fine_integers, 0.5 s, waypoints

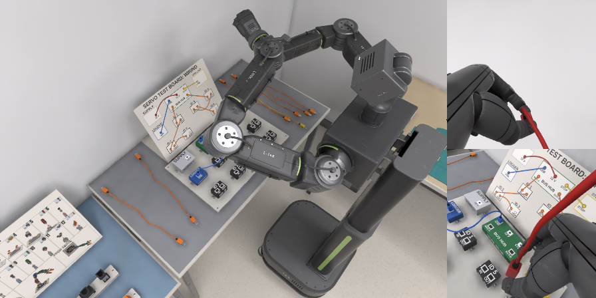R 507 -18 1068, -32 25 -91, 89 41 -20, 19, tips 13 18 104, 12 62 106, 5 36 63, -9 34 55, -18 33 50. L 552 -3 1423, 74 -42 -52, -57 0 -82, 2, tips 13 -28 104, 14 -48 105, 5 -38 53, -9 -36 47, -18 -35 43. Base. Camera -21 725 2067, 37 -40 -84, -75 -66 -2
50719,-1839,106761,-15066,-22660,-389,1886,1261,1760,10447,1241,6175,10562,523,3639,6277,-872,3429,5525,-1772,3319,4973,55232,-334,142251,-15275,19247,-12871,222,1274,-2782,10425,1353,-4751,10539,533,-3777,5319,-859,-3602,4713,-1834,-3491,4256,0,0,0

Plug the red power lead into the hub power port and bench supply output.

50606,-1710,106770,-15120,-22662,-563,1359,1261,2160,10447,1241,5675,10562,518,3654,6316,-875,3434,5444,-1742,3322,4989,55187,-398,142270,-15276,19250,-12817,0,1507,-4854,9578,1743,-2933,9733,530,-3779,5310,-791,-3453,4785,-1780,-3398,4334,4,-16,1
